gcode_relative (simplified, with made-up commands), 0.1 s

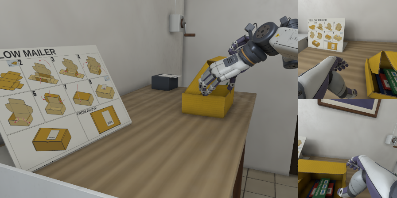R 523 -87 997, 50 39 -77, 86 -33 39, 75, tips 15 2 124, 21 92 125, 4 91 125, -12 92 121, -28 93 108. L 558 227 913, 24 -49 -84, -89 -46 1, 74, tips 15 -2 124, 21 -91 125, 4 -91 125, -13 -92 122, -27 -92 108. Base. Camera 415 1091 1079, 40 -89 -24, -91 -41 0

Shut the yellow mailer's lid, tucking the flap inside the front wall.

T1 G91 G1 X8.7 Y18.7 Z7.0 A-4.1 B3.8 C2.3 S74.1
T2 G91 G1 X12.9 Y-1.1 Z-4.0 A0.3 B0.6 C-6.1 S73.6
